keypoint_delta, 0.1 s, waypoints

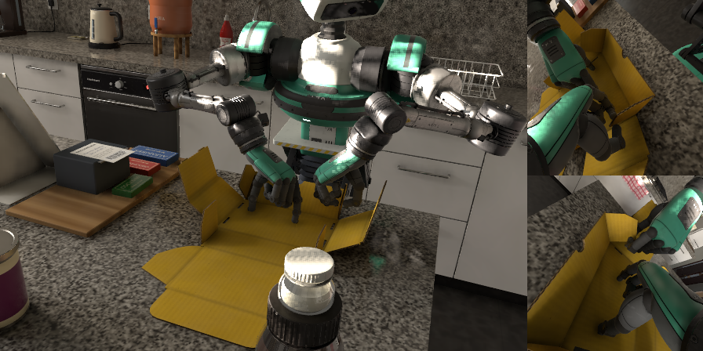R 46 459 870, -7 99 -14, 91 1 -42, 57, tips 13 -2 124, 13 96 125, 6 44 72, -10 40 63, -21 39 57. L 175 434 843, 20 98 -8, 92 -22 -32, 3, tips 17 -31 107, 20 -54 105, 7 -45 63, -10 -42 56, -22 -41 51. Base. Camera 474, 2 40 92, 100 -5 0

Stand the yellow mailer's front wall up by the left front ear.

R501515497507499500481503513t501506501i502494502m500500497r500500497l500500498 L505494507511498496485503506t500508501i498486502m500501506r500501504l501502505 B500500500
